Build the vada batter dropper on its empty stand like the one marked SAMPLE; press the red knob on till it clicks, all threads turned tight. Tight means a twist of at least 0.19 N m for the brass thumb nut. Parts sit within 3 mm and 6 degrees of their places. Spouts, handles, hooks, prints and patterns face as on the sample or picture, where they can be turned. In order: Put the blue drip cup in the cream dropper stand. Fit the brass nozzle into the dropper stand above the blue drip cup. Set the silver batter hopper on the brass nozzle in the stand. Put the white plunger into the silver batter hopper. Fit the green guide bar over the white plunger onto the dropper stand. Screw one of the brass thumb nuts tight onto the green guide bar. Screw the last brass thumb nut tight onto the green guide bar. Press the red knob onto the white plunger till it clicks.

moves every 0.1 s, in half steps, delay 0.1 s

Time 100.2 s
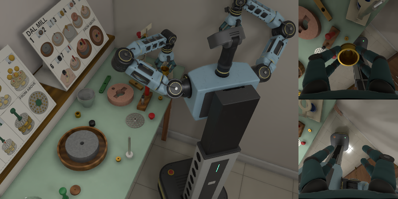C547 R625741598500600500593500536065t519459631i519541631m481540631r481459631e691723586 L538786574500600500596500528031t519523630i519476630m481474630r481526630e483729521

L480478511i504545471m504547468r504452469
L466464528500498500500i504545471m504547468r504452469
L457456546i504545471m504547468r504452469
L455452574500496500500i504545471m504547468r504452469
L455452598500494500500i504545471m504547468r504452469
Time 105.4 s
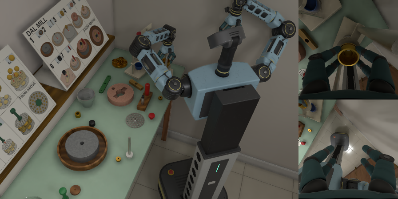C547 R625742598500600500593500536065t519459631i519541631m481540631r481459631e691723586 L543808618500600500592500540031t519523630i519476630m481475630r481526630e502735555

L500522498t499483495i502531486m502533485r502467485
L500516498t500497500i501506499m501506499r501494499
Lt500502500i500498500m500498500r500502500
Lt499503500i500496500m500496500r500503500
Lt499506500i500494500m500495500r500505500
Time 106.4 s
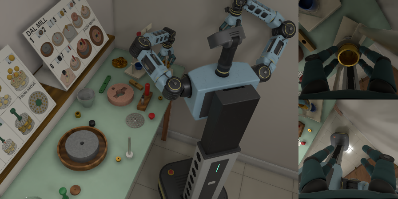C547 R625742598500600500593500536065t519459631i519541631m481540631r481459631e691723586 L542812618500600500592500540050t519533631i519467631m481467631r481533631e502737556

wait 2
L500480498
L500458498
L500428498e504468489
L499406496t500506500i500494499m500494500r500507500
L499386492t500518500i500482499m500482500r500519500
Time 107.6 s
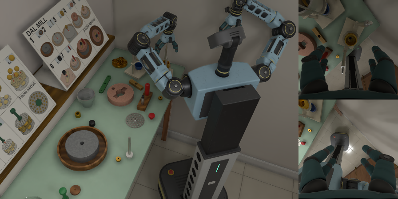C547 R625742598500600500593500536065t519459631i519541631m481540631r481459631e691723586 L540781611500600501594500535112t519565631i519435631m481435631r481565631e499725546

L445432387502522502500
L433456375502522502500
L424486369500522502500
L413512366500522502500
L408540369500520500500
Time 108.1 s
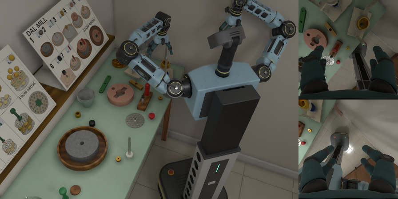C547 R625741598500600500593500536065t519459631i519541631m481540631r481459631e691723586 L527772589499600504598500521112t519566631i519434631m481434631r481566631e484726523

L402562372500518500500
L397582381500516500500
L396594387498516500500
L394602398498514502500
L391606406498514502500
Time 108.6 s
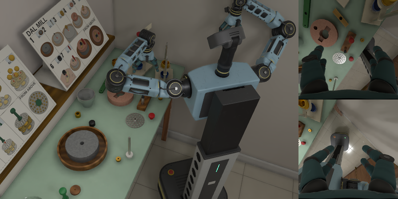C547 R624741598500600500593500536065t519459631i519541631m481540631r481459631e691723586 L506787567500600505600499509112t519566631i519434631m481434631r481566631e475750496

L387608413498512502500
L380608420498512502500
L371604428498512502500e546578407
L364598435496514503500e541558428
L354586447496516503500e527534457
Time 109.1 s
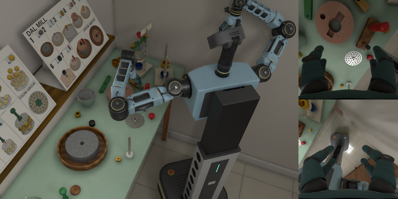C547 R624741598500600500593500536065t519459631i519541631m481540631r481459631e691723586 L482807553501600505600499501112t519566631i519434631m481434631r481566631e482768475

L346572460496516503500e511512482
L338552476496518503500e492490511
L334532489496518503500e478474536
L334514501497520505500e467458558
L340498512497520505500e463444573
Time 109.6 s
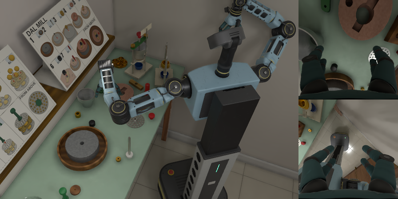C547 R624741598500600500593500536065t519459631i519541631m481540631r481459631e691723586 L452817549502600503599498489112t519566631i519434631m481434631r481566631e481767477

L355488520497518505500
L372482525497516507500
L397482527497512507500
L421488525499510506500
L448492519
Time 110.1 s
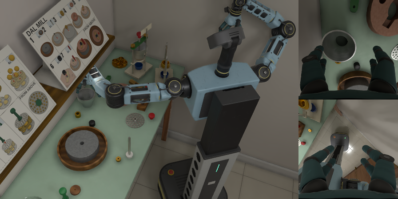C547 R624741598500600500593500536065t519459631i519541631m481540631r481459631e691723586 L428815553502600500598499479112t519566631i519434631m481434631r481566631e475756493

hold
hold
hold
hold
L502498498
hold
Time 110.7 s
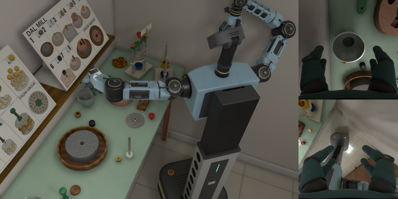C547 R624741598500600500593500536065t519459631i519541631m481540631r481459631e691723586 L424814555500600500597500477112t519566631i519434631m481434631r481566631e475754497

hold
L504498497
L506498497
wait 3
L504514499498500500500
L504528499t500496500i500504500m500504500r500496500
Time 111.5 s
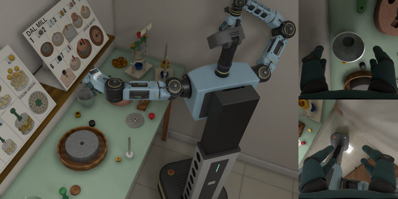C547 R624741598500600500593500536065t519459631i519541631m481540631r481459631e691723586 L424814555500600500597500477112t519566631i519434631m481434631r481566631e475755497

L502544500t500491503i500513504m500514504r500487504
L502550500t500497500i500503500m500503500r500497500
L502544498t500488503i500517504m500518504r500483504
L504534497t500502499i500496499m500497499r500504499
L504520497i500496498m500496498r500504498
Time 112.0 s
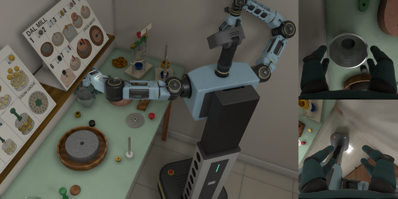C547 R624741598500600500593500536065t519459631i519541631m481540631r481459631e691723586 L424823555500600499597500477096t519557633i519445634m481445633r481556634e475755498

L504514497t500499500i500502500m500503500r500497500
Lt500479502i500531502m500531502r500469502
L502504500t500463501i500555496m500555496r500445496
Lt499500500i500501500m500502500r500499500
Lt499485502i500525501m500527501r500475501
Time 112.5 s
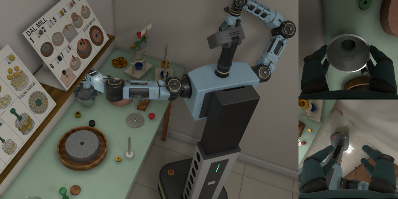C547 R624741598500600500593500536065t519459631i519541631m481540631r481459631e691723586 L424825555500600500597500477092t519555633i519446634m481446633r481554634e475755498

Lt499469499i500549494m500550493r500451494
Lt500460498i500560489m500561488r500440489
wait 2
L502482498
L503466495
L511454492500502500500
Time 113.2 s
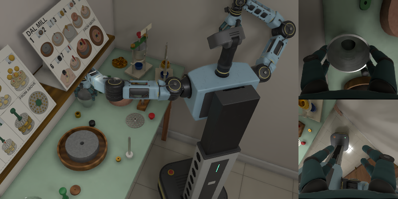C547 R624741598500600500593500536065t519459631i519541631m481540631r481459631e691723586 L424824555500600499597500477091t519554632i519447633m481447633r481553633e475755498

L522452488500504500500
L545462476500508500500
L566474467500512500500
L592486455500516498500
L613492449500518498500
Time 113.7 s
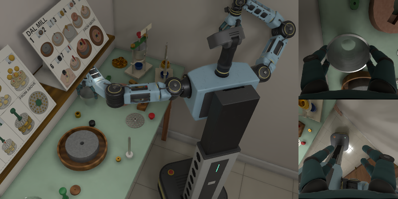C547 R624741598500600500593500536065t519459631i519541631m481540631r481459631e691723586 L433818550499600500596500472091t519554632i519447633m481447633r481553633e477759487

L633492446500520498500
L648488450500520500500
L653480459500516500500
L651470471500514498500
L640454489e523516466
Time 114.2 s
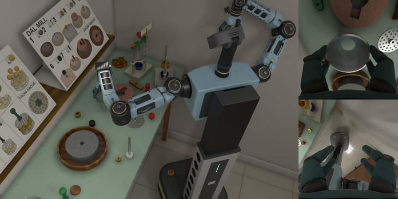C547 R624741598500600500593500536065t519459631i519541631m481540631r481459631e691723586 L459815542499600500592501461091t519554632i519447633m481447633r481553633e485768469

L631440509e504506497
L623422533499498496500e482492527
L618406552500496498500e464474554
L611396569500492498500e451452585
L603392583500492498500
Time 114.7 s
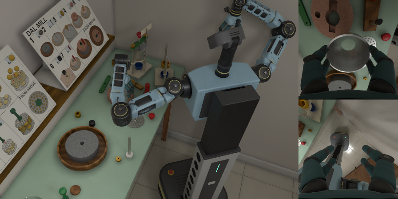C547 R624741598500600500593500536065t519459631i519541631m481540631r481459631e691723586 L483800548499600500592501461091t519554632i519447633m481447633r481553633e482766474

L597394596500492498500
L592396605500494498500
L589400613500496498500
L588406619e496396649
L590416627500502498500
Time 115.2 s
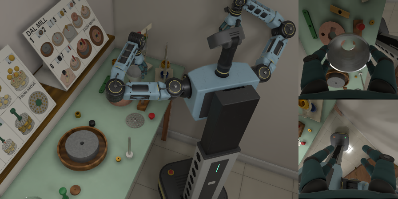C547 R624741598500600500593500536065t519459631i519541631m481540631r481459631e691723586 L498782566499600500594501465091t519554632i519447633m481447633r481553633e475752494

L590426631
L591438635502508500500
L594448639502512500500
L598462640502516500500
L601472637502518498500e585452638
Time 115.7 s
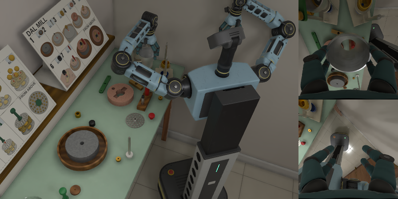C547 R624741598500600500593500536065t519459631i519541631m481540631r481459631e691723586 L516769594499600499592500460091t519554632i519447633m481447633r481553633e483733528

L604488629504518497500
L602502615504518499500
L596516592504518499500
L590528568502516500500
L575536540
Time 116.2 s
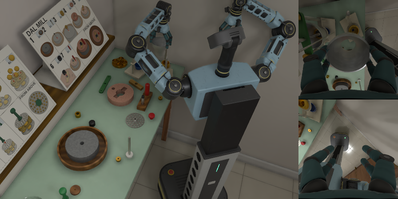C547 R625742598500600500593500536065t519459631i519541631m481540631r481459631e691723586 L533768614500600499587500450091t519554632i519447633m481447633r481553633e497728546

L562538518502508500500
L539530504
hold
L510508496
hold
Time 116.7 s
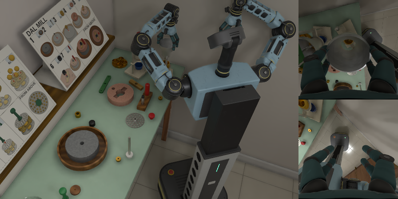C547 R625741598500600500593500536065t519459631i519541631m481540631r481459631e691723586 L543774618499600500584500446091t519554632i519447633m481447633r481553633e503730553

hold
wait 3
L497498496
hold
hold
hold
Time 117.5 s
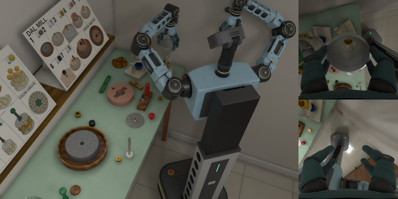C547 R625741598500600500593500536065t519459631i519541631m481540631r481459631e691723586 L543774618500600500584500446091t519554632i519447633m481447633r481553633e503730553

hold
L499518496
L499538494
L499558494
L497566494e490520504
L499560496
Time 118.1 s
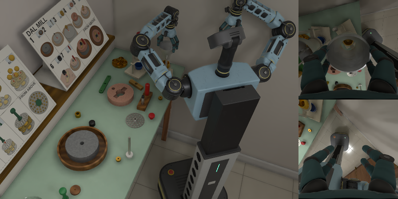C547 R625741598500600500593500536065t519459631i519541631m481540631r481459631e691723586 L543779617499600500584500446091t519554632i519447633m481447633r481553633e502732553

L499550496
L499536496
L500528498
L500524498
L500522498
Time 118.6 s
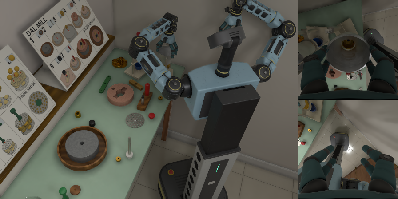C547 R625741598500600500593500536065t519459631i519541631m481540631r481459631e691723586 L543789617500600500584500446091t519554632i519447633m481447633r481553633e500735553

hold
L499508496t499461498i501558489m501559488r501442489
Li501558489m501559488r501442489
Li501558489m501559488r501442489
Li501558489m501559488r501442489
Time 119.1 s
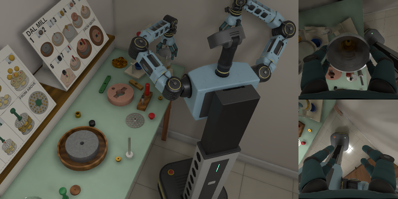C547 R625742598500600500593500536065t519459631i519541631m481540631r481459631e691723586 L543792617500600500584500446091t519554632i519447633m481447633r481553633e500736553

Li501558489m501559488r501442489
Li501558489m501559488r501442489
L502506498i501558489m501559488r501442489
L502514498i501558489m501559488r501442489
L502518498i501558489m501559488r501442489
L500518498t499471500i501545496m501546495r501455496
L500512498t500490501i500516501m500516501r500484501
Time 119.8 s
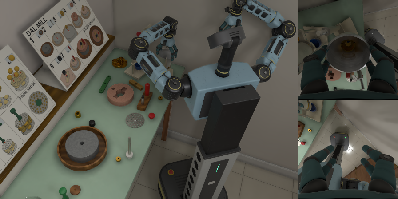C547 R625742598500600500593500536065t519459631i519541631m481540631r481459631e691723586 L543795617500600500584500446091t519554632i519447633m481447633r481553633e500737554

L499508496t500501500i500499500m500499500r500501500
Lt500503500i500497500m500497500r500503500
Li500498501
Lm500499501r500501501
L500500498
hold
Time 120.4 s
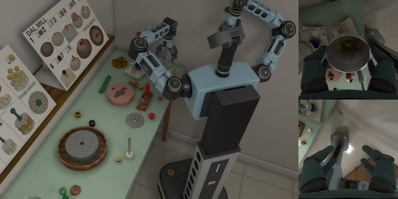C547 R625742598500600500593500536065t519459631i519541631m481540631r481459631e691723586 L543796617500600500584500446099t519558632i519442634m481442633r481557634e500738554

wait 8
Li500501500
hold
hold
Li500501500
hold
hold
hold
hold
L502478498t500502501i500499501m500499500r500502500
L502454498500498500500t499501500i500494498m500500498r500501498
L499426496502492500500t499491499m500506498r500495498
L499408492502482500500t499492498i500494497m500507498
L494400479504464497500t500492499m500509499r500492499
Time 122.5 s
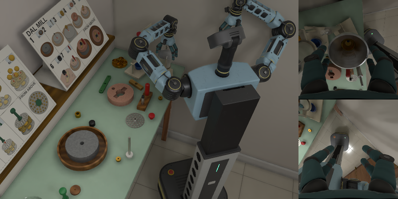C547 R625742598500600500593500536065t519459631i519541631m481540631r481459631e691723586 L543789617500600500586500448100t518554632i519438632m481445632r481556632e500735553

L490400465506444497500t500490499m500510499r500491499e488454463
L483412444510422496500t500488500i500499500m500511500r500490499
L478428427512406498500t500488500m500512500r500490499
L471450411512392500500t500488500m500512500r500489500
L468470402512384502500t500488500m500512500r500488500
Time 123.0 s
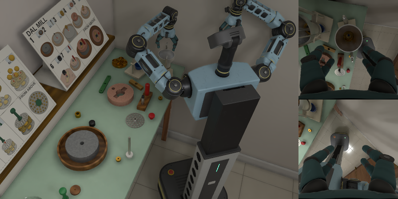C547 R625742598500600500593500536065t519459631i519541631m481540631r481459631e691723586 L540772609500600506599500490087t518539631i519435631m481459631r481543631e494727542

L467490398513378504500t500488500m500512500r500488500e458480414
L467504396513378506500t500495500m500512500r500488500
L469516396511376508500t500495500m500505500r500489500
L469524398512378510500t500497500m500505500r500495500
L467532400510378513500t500499500i500501501m500502500r500499500
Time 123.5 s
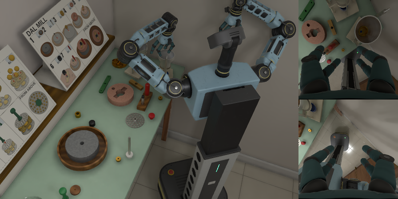C547 R625741598500600500593500536065t519459631i519541631m481540631r481459631e691723586 L533770590490599512576500565075t518526631i519435631m481473631r481527631e487724526

L466538404507378517500t500486496i500526505m500522493r500480494e489496459
L467544408505376519500t500499500i500505500m500502500r500498500e493494471
L467550412501376520500i500508498e499494482
L466554416498376523500i500501497e499498492
L467558420496376523500i500506498e500502500
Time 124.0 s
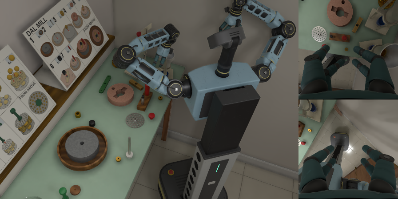C547 R625741598500600500593500536065t519459631i519541631m481540631r481459631e691723586 L527777574474597503512500599059t518521631i519446633m481481630r481520630e485724520

L466560427490376524500i500510499e499506508
L464564431488376524500i500510500e495512509
L463566437482376523500i500511500m500499500e491520510
L464568441479376522500i500512500e484530503
L462568443474378516500i500511500e478542491
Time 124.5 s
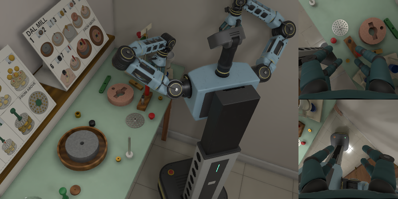C547 R625741598500600500593500536065t519459631i519541631m481540631r481459631e691723586 L519790558471591469428501570049t518524631i519459631m481477631r481524631e483727520

L460568444474378512500i500512500e468568475
L458568444471378509500i500512500e458596452
L458566444468378505500t500489497i500516497m500517495r500483495e456616430
L454564441467378499500t500501500i500506500m500499500r500501500e464622407
L451560437469378495500t500502500m500498500r500502500e479612384
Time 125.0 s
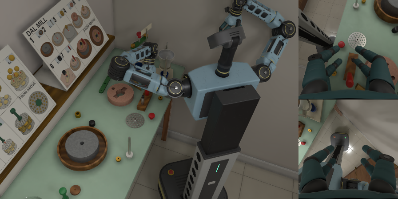C547 R625741598500600500593500536065t519459631i519541631m481540631r481459631e691723586 L512803547505580441400502494026t518519630i519477631m481482630r481518630e476745511

L448554427470378491500i500498501
L444544420473380486500
L442530408477384483500e536564334
L441516396481388483500e554536335
L436496383485396484500e571498336
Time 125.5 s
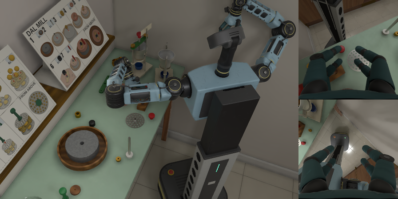C547 R624741598500600500593500536065t519459631i519541631m481540631r481459631e691723586 L503812535554568450431502428031t518524631i519476631m481477631r481523631e477760487

L434476369490404485500e582468347
Re498502502 L436456358494414489500e592438366
L441440352497424492500e592412392
L451430346499436496500e594388416
L460424340500446498500e588372445
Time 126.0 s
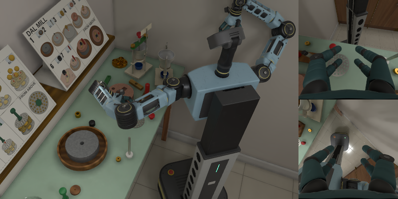C547 R624741598500600500593500536065t519459631i519541631m481540631r481459631e691723586 L490807508582558495494500400031t518524631i519476631m481477631r481523631e496751454

L476424340500454500500e584364470
L494428341500462500500e574366494
L517444355500470502500e563376512
L534460373500478502500e549388528
L546480399e520390560
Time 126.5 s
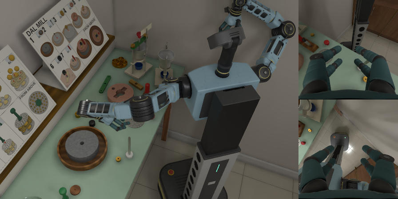C547 R624741598500600500593500536065t519459631i519541631m481540631r481459631e691723586 L487794478580557520524500403031t518524631i519476631m481477631r481523631e511726452

L550494423500492500500e498404575
L539500453e486434565
hold
L511500490
hold
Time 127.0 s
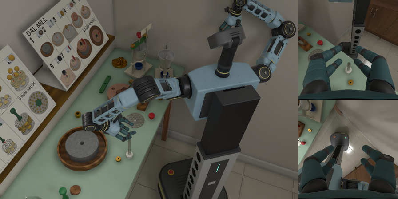C547 R624741598500600500593500536065t519459631i519541631m481540631r481459631e691723586 L494793467578557524529500404031t518524631i519476631m481477631r481524631e510714461

hold
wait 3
L502500502
hold
L504500501
hold
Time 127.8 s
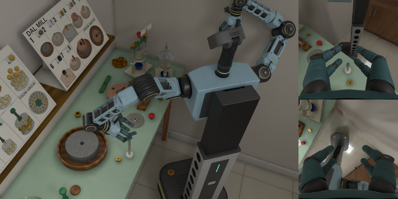C547 R624741598500600500593500536065t519459631i519541631m481540631r481459631e691723586 L494793466579557524529500404031t518524631i519476631m481477631r481524631e510713462

hold
hold
L502512500e487500510
L500526500500500502500t500496500i500505500m500504500r500496500e475502520
L500542500e462506527
L500548498t500496500i500504500e458510527
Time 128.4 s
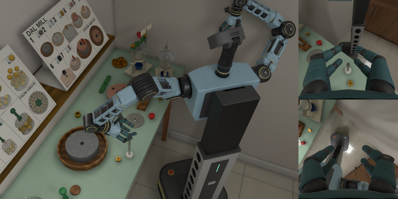C547 R625741598500600500593500536065t519459631i519541631m481540631r481459631e691723586 L494796467578557524529500404026t518521631i519479631m481479631r481521631e507714464

L502542498t500497499i500506498m500506499r500495499e465512520
L502530498t501500500i500501500m500500501r500500501
L502520498t500495499i500509497m500508498r500492498
L502512500t500497501i500503501m500503501r500497501
L502508500t500497501i500503501m500504501r500496501
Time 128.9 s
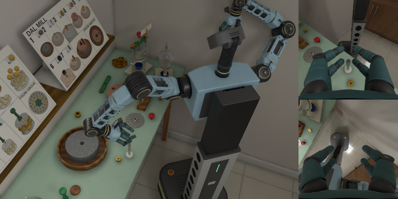C547 R624741598500600500593500536065t519459631i519541631m481540631r481459631e691723586 L494802466578558524529500404017t519518630i519485630m481484630r481517630e503715466

Lt500497501i500502501m500503501r500497501
Lt500495500i500504500m500504500r500496500
Lt500495500i500505500m500506500r500494500
Lt500495500i500504500r500499500
Lt500495500i500504501m500500499
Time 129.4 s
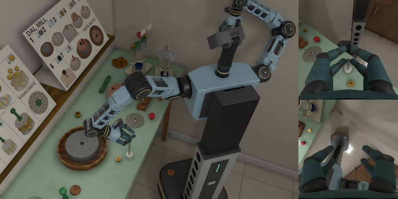C547 R624741598500600500593500536065t519459631i519541631m481540631r481459631e691723586 L494803467578558524529500404005t519511631i519490631m481488632r481513632e502716466

Lt500495500i500504500m500500499
Lt500495500i500505500
Lt500497498i500506497m500510497r500491497
L504496499t500493495i500512493m500518493r500483493
L504480499t500493495i500513493e502486512
L502462500500502500500t500499500i500502499m500506498r500494498e502474526
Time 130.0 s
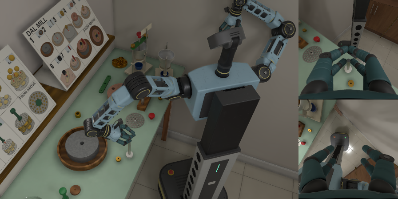C547 R624741598500600500593500536065t519459631i519541631m481540631r481459631e691723586 L494803467578558524529500404000t519507630i519494630m481489631r481513631e502716466

L501452506500512500500i500501499m500506498e505468534
L501454518500528500500t499500500
L500462535500548500500t500499499i500501499
L500468553500568500500i500502499
L499474571502586498500e500476538
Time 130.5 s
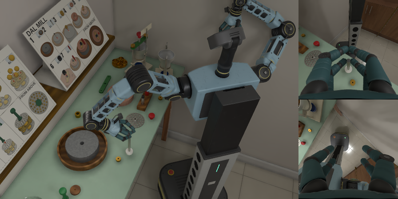C547 R624741598500600500593500536065t519459631i519541631m481540631r481459631e691723586 L494795469581558511513500401000t518507630i519493630m481489632r481513632e504709474

L500476587500602498500i500503499e498482535
L500480599500610498500t500498500e492488536
L503480605500616500500e486494537
L503480607502616500500e477502534
L506480609502616500500e469510535
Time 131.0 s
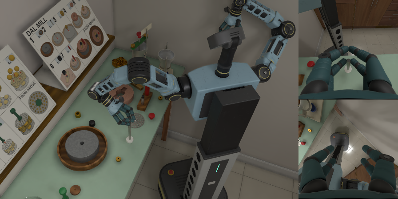C547 R624741598500600500593500536065t519459631i519541631m481540631r481459631e691723586 L493791486569557455446500416000t519507631i519494630m481489632r481513632e502707481

L508478608502614500500
L510474610502614500500
L512470612502612500500
L512468612502610500500t500499499
L514464611502608500500
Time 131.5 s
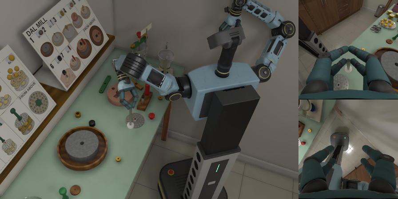C547 R624741598500600500593500536065t519459631i519541631m481540631r481459631e691723586 L493787505523557421404500471000t519507631i519494630m481489632r481513632e496709489

L516458611502606498500e490498585
L518452613502604498500e508484584
L520448612500604498500
L520444612500602498500
L522442610500600498500
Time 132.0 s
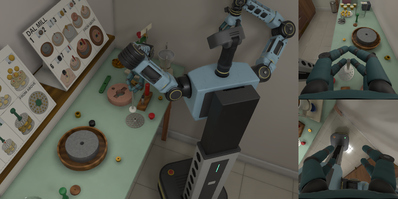C547 R624741598500600500593500536065t519459631i519541631m481540631r481459631e691723586 L494779527465557426409500542000t519507630i519494630m481489632r481513632e495708505

L524438610500600498500
L524436608500598498500
L526432607500598500500
L527430605500598500500
L531430604500600500500
